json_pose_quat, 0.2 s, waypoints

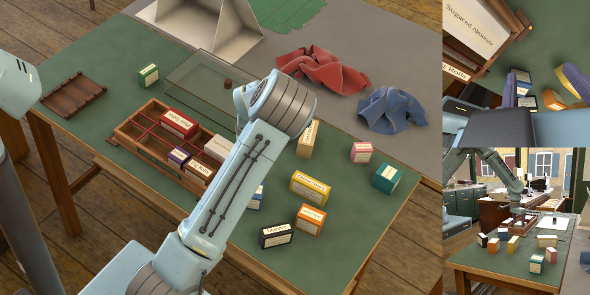R 534 136 99, -1 0 -100, 84 -54 0, 70. Base. Camera -264 -338 1219, 53 37 -76, 60 -80 3
{"arm": {"position": [0.534, 0.136, 0.099], "rotation": [0.001, -0.879, -0.477, 0.004], "gripper": 0.070}, "base": [0.000, 0.000, 0.000]}

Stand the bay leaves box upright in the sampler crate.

{"arm": {"position": [0.564, 0.096, 0.099], "rotation": [-0.002, -0.911, -0.411, 0.001]}}
